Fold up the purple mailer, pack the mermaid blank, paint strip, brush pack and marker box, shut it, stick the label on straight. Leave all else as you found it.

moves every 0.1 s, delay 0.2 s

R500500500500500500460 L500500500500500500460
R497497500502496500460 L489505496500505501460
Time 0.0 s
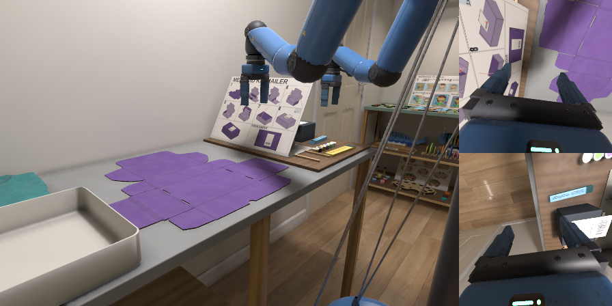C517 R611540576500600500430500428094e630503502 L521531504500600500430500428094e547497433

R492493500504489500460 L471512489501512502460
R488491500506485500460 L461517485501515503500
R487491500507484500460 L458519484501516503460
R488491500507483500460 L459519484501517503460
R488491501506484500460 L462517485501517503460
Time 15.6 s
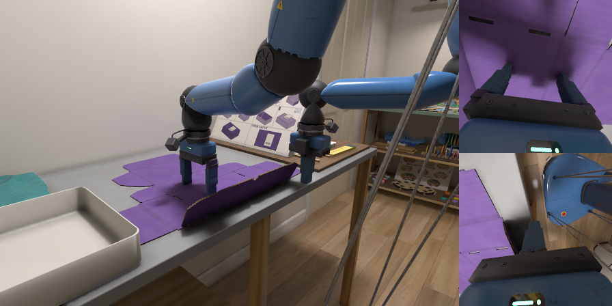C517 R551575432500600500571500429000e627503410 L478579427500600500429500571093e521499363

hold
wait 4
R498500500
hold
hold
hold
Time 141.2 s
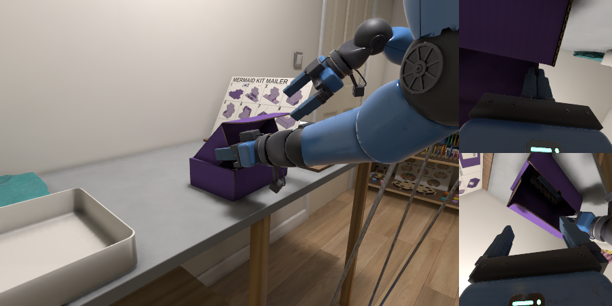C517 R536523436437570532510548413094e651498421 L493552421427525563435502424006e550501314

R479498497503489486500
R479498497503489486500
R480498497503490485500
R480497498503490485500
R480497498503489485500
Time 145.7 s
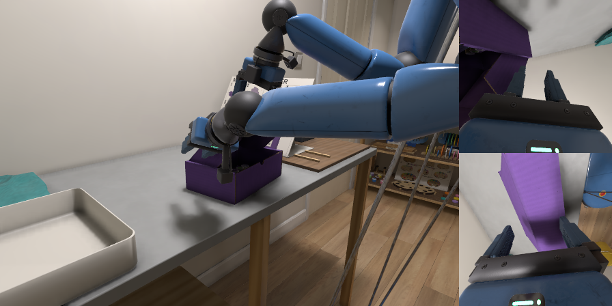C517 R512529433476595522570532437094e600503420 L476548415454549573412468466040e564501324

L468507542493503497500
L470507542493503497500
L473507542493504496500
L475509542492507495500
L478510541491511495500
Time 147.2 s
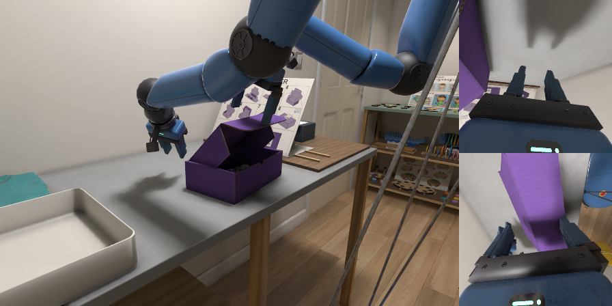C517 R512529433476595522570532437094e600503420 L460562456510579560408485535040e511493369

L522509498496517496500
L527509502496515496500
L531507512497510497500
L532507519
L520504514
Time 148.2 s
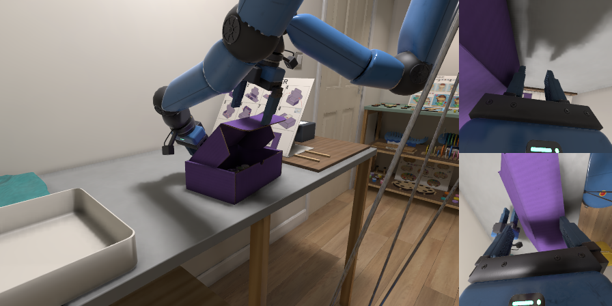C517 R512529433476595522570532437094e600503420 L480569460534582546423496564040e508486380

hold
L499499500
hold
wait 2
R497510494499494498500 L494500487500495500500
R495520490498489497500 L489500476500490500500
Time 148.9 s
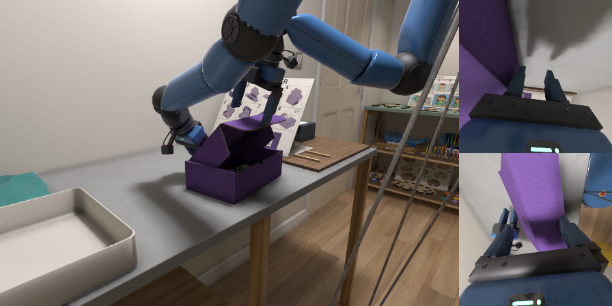C517 R512529433476595522570532437094e600503420 L479569460534582546423496564040e508486380

R495522493498492497500 L493501482500492500500
R496520499498498498500 L498500494
R494519504498500498500
R493518506498500498500
R492516507498500498500
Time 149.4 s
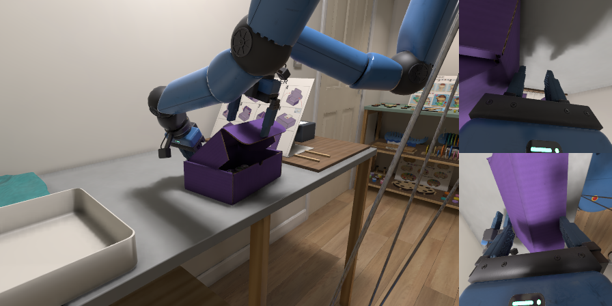C517 R510539430479597516578526443094e599503420 L476568453529582549417496556040e512492372

R490515508499500498500
R490515507499500498500
R491514507499500499500
R494514504499500499500
R499514501498500498500
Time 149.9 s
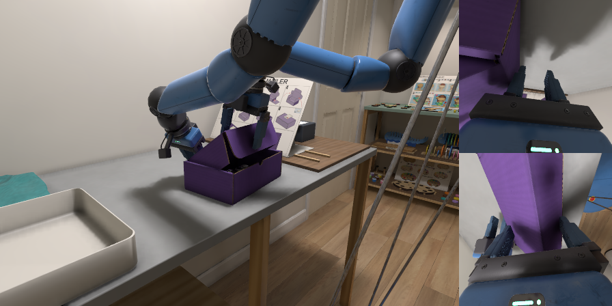C517 R505548434484598512579520443094e593501421 L476569453529582549417496556040e512492372

R502514499497500497500
R503514498497500496500
R503512498496500494500
R504511498495500493500
R502508499
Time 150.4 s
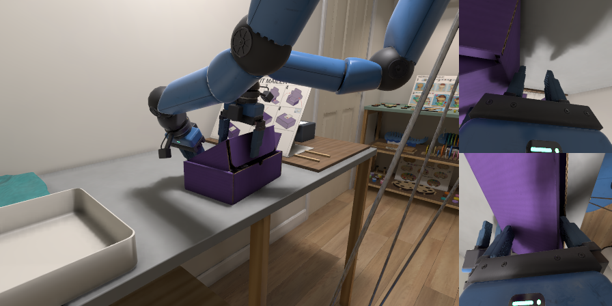C517 R505554434489599507580513442094e590500422 L477569453529582549417496556040e512491372

R502507500498500496500 L500500500500500500500
R501505500
hold
hold
R505499496502501501500 L490485498
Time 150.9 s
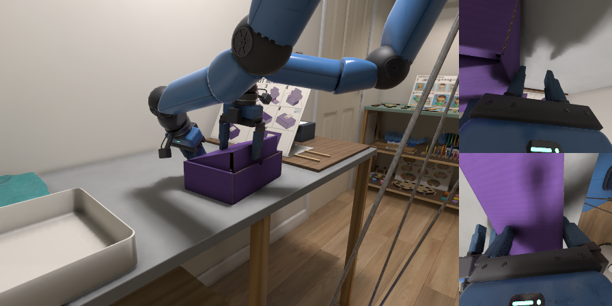C517 R505555434493600504580508441094e588500423 L477568453529582549418495556040e512492372

R510493492504501505500 L480469495500501500460
R517487486504501505500 L479461492
R522486483503501503500 L485460488500501499500
R519500489 L494461482500502498500
R512516497 L501463478501502498500
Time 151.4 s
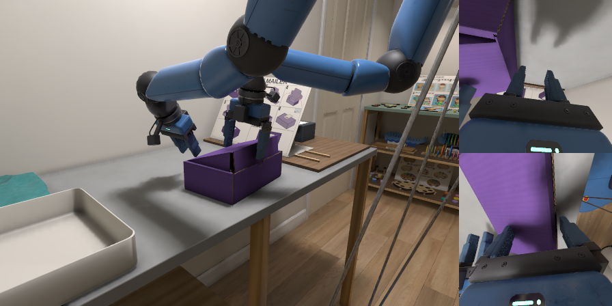C517 R511552429487599510579516441094e599503420 L469555451530582549418496557040e510492369

R506521500 L504464476501501497500
R504521499 L505465476501501496500
R502517499500500500500 L505465476500502497500
R501512500 L506468477500502497500
R501507500 L504480486
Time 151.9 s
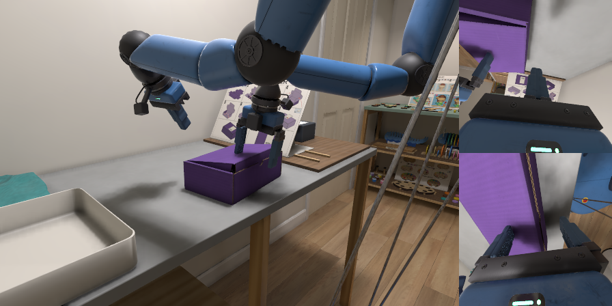C517 R516559427486598511579517441094e604504420 L470535438535580549419498559000e514496361

R501504500 L502493495
hold
L500501501
hold
hold
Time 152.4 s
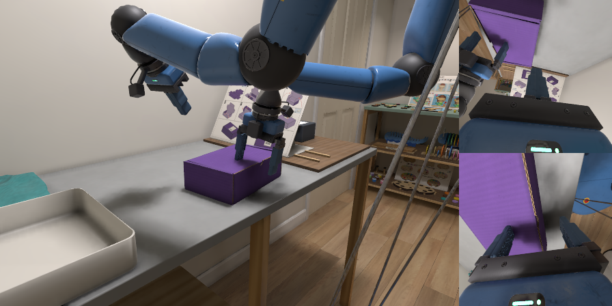C517 R516562427486598511579518441094e604504420 L471527433537579549420500560000e515497360

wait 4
L501500500
hold
hold
hold
R504480504500500500460
R509463509501501500460
R520471519503502502460
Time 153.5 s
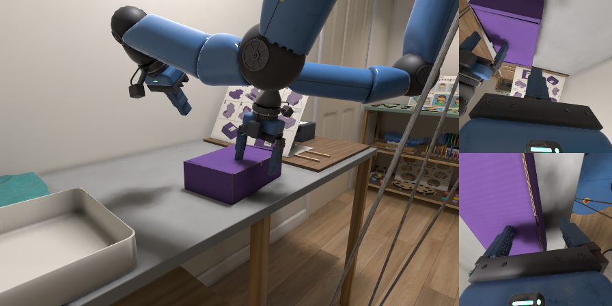C517 R516562427486598511579518441094e604504420 L472528433537579549420500560000e515497360

R531488530506502504460
R536498535507503505460
R537502535507503505500
R537504535507503505500
R536504535507503506500
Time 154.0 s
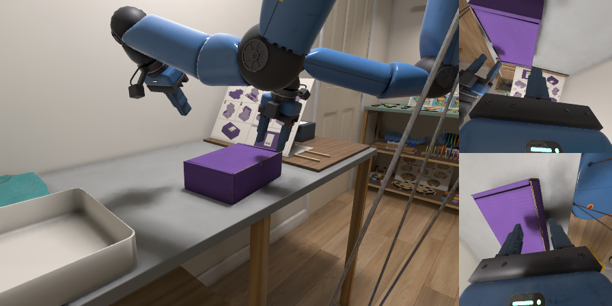C517 R530551441480596520575528440040e623504419 L472528433537579549420500560000e515497360

R536504535508503506500
R536503535508503505500
R536503536508503505500 L500500500
R536505536508503505500
R536506536508504504500
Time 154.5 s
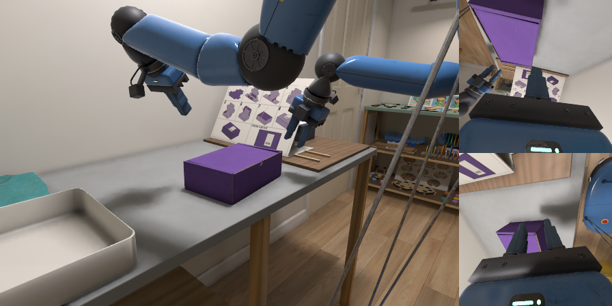C517 R550553461472590533568544441036e642500408 L472528433537579549420500560000e515497360

R535508537508505502500
R531516538509506500500
R526523539509507498500
R517521542511508500500
R507515544513508504500
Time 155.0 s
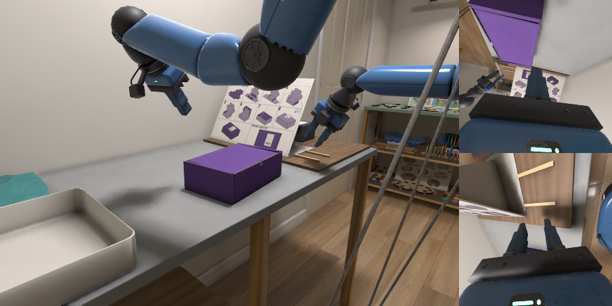C517 R569560481471582549561555442036e639499395 L472528433537579549420500560000e515497360

R496506541513505508500
R488500537512503511500
R487496536512502512500
R490494536513502513500
R494492534514503513500
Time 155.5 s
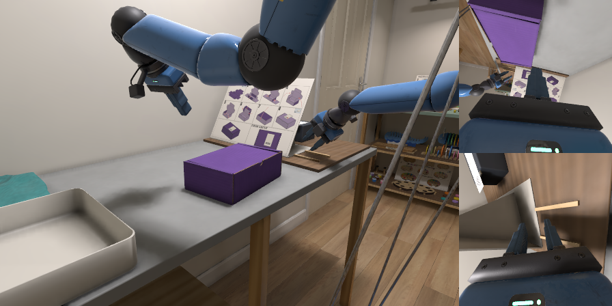C517 R570565501469568567548572450036e631501399 L472528433537579549420500560000e515497360

R498491532514503512500
R504491530514503512500
R510490529514505512500
R514489527514505511500
R514487524514505511500
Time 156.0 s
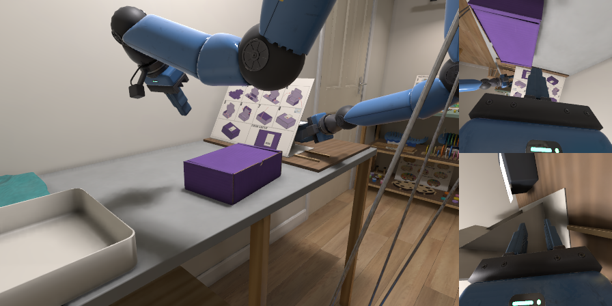C517 R568561521460536584524593471036e622504408 L472528433537579549420500560000e515497360

R508481519514503511500
R502476515512501511500
R499484508507501507500
R500494502
hold
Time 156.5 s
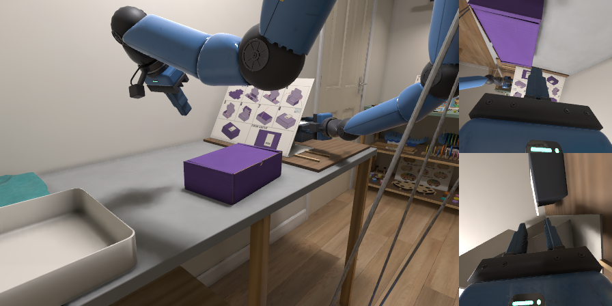C517 R572552532460508591504600493036e619504414 L472528433537579549420500560000e515497360

hold
R495509512500499500500
R489518526
R486515534
R486510532
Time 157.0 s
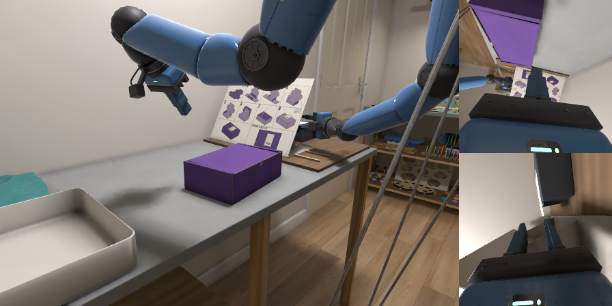C517 R571553536460505592502600495036e615505423 L472527433537579549420500560000e515497360

R490505522
R495501511
R498498503
hold
hold
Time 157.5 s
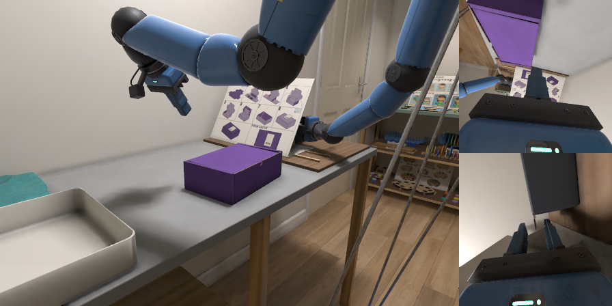C517 R565557549460505592502600495036e610503437 L471528433537579549420500560000e515497360

R500500500500500500464
R500501501
hold
hold
hold
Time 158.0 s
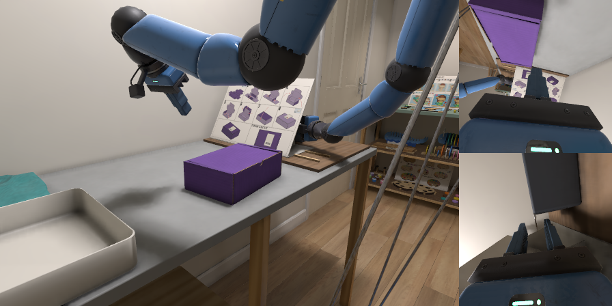C517 R565557548460505592502600495036e610503437 L472528433537579549420500560000e515497360

hold
hold
hold
hold
hold
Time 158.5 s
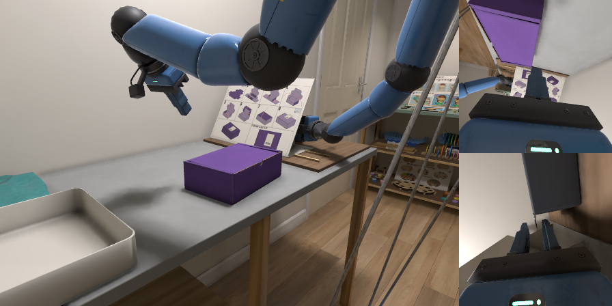C517 R565557548460505592502600495020e610503437 L472528433537579549420500560000e515497360

hold
hold
R500491500
R501482500
R502476501
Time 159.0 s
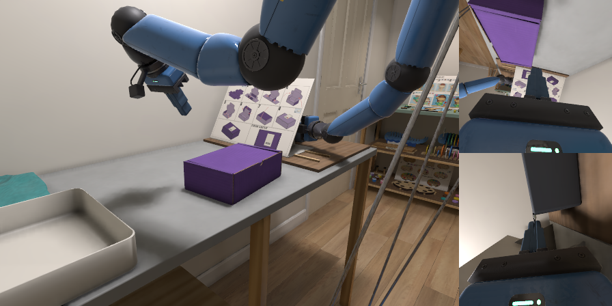C517 R565557548460505592502600495000e611503436 L472528433537579549420500560000e515497360

R503472501
R506468499
R509468496
R507479496
hold
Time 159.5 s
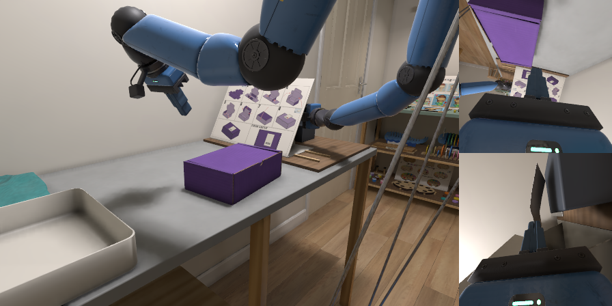C517 R567542548460506592502600495000e615504425 L472528433537579549420500560000e515497360

hold
R500500501
R502499500501499500500
R512497494504497501500
R521497488507494502500
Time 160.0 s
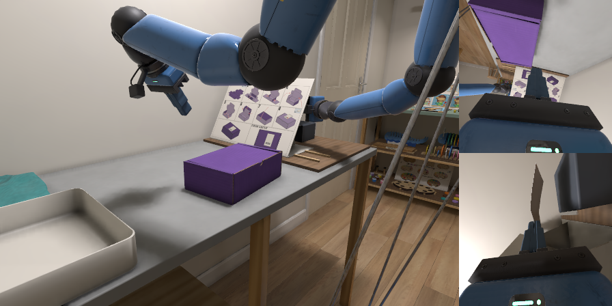C517 R569538548460505591502600495000e616505424 L472528433537579549420500560000e515497360

R525497484507492502500
R527500477506489502500
R529505468503485501500
R526510462499483500500
R522513460496482500500
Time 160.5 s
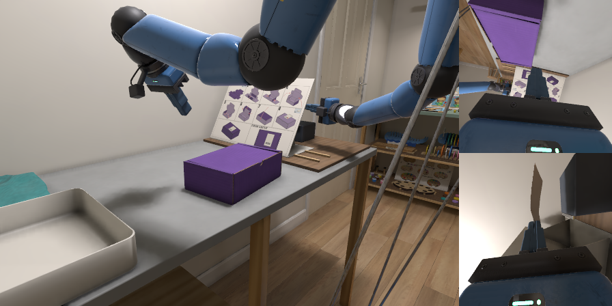C517 R580537540449495586499600506000e617505419 L472528433537579549420500560000e515497360

R519515460494483500500
R517516460493483499500
R514516460493483498500
R513515462493484498500
R510513463492484499500
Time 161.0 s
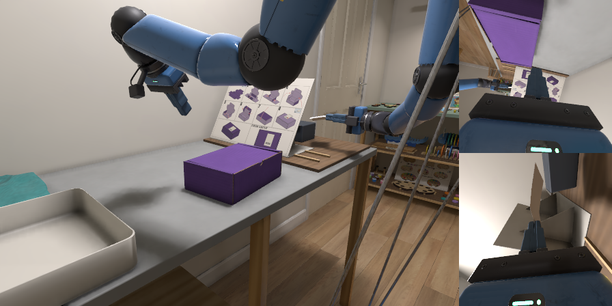C517 R592545518424501564499600497000e615504414 L472528433537579549420500560000e515497360

R507510463492483499500
R503507464493483499500
R499505466494483500500
R493502468494483501500
R489499470494483501500
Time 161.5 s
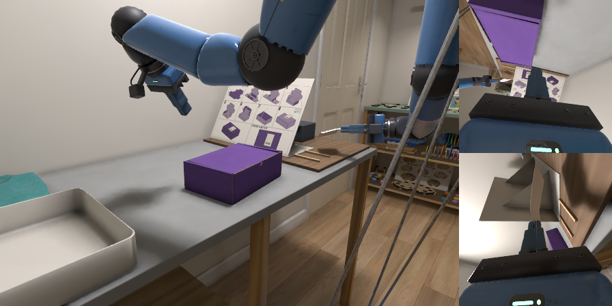C517 R597552495407512534505598481000e615505416 L472528433537579549420500560000e515497360

R483495472494482502500
R478492474494482503500
R472488476494483504500
R467484478495484504500
R462481480495484505500
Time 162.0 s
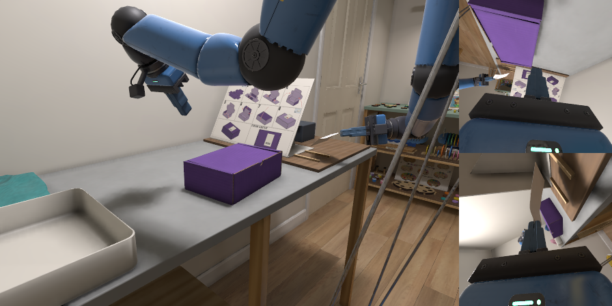C517 R589551480401511504509595472000e615505416 L472528433537579549420500560000e515497360

R458481480495484505500
R455482480496485504500
R454483480497486503500
R454486480499488502500
R454489481500490501500
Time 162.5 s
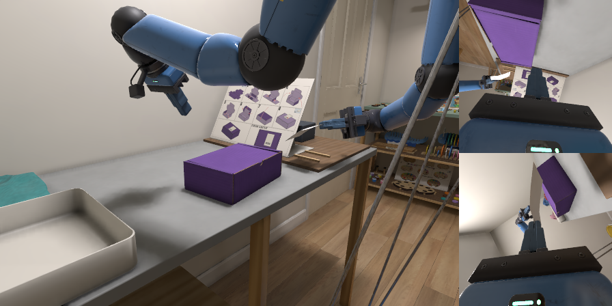C517 R565540466405502470513593465000e617504413 L472528433537579549420500560000e515497360

R453492481502491500500
R453494481503493499500
R452496482504495497500
R452497482505495496500
R452498482506495496500
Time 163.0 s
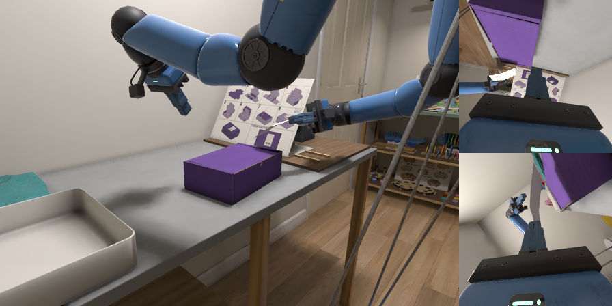C517 R541536456412503453519593469000e619504414 L472528433537579549420500560000e515497360

R453499482506496497500
R468499488504498498500
R488499497
R498499501
hold
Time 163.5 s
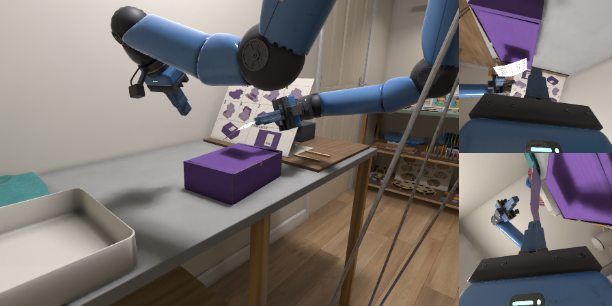C517 R517536446417513446528594480000e616505420 L471528433537579549420500560000e515497360

R500500500 L502500500
R499511499 L513508510
R498525499 L527519522
R502529497 L535524528
R506525496 L537524529
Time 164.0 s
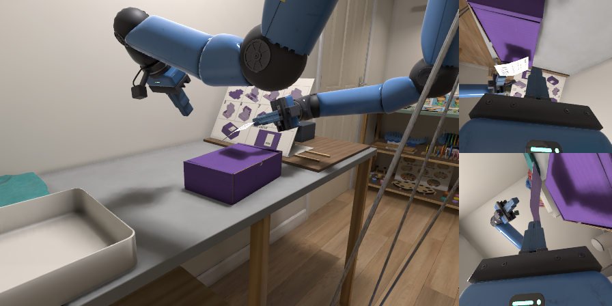C517 R517539446417513446528594480000e615505422 L476530436537579549420500560000e518498360

R508521495 L537524528
R506519496 L536525527501499500500
R503512497 L530531520
R501504499 L522539511
L512534504
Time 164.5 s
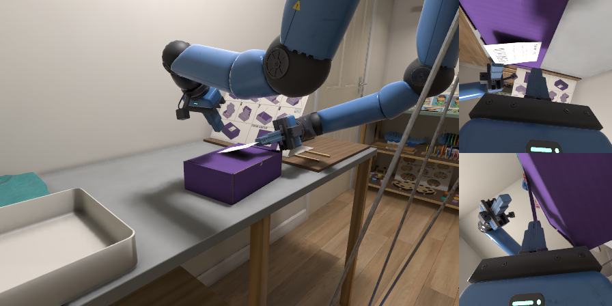C517 R519552444416513447527594480000e614505423 L496545452537579549420500560000e526500362

L503524501
L500512500
L499505499
hold
hold
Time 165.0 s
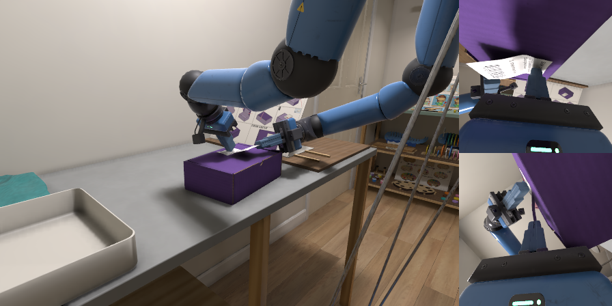C517 R519552444416513447527594480000e614504423 L500557454537578550420500560000e527500362

R501499499499499500514
R503497501
R515495507
R530493514500500500538
R536490512
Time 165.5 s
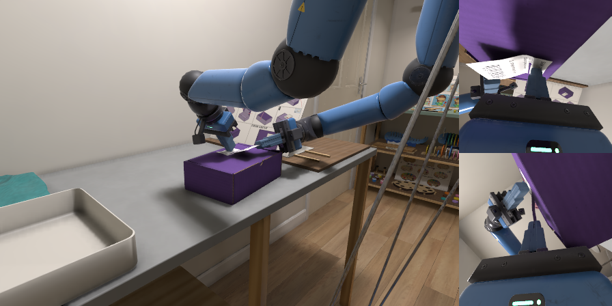C517 R520552445416513447528594480010e614505423 L500557454537578550420500560000e527500362

R532488505 L500504499
R519492501 L501497498
L505491495
L515491489
R500499500 L524498482
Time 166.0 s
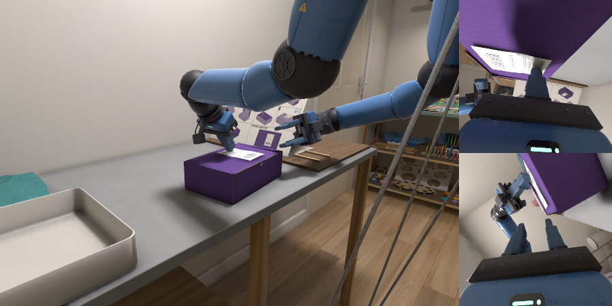C517 R535547449416513447528594480040e619505416 L501556453537579550420500560000e528501361

L518507486
L507512495
L501509500
L499503501
L500496500
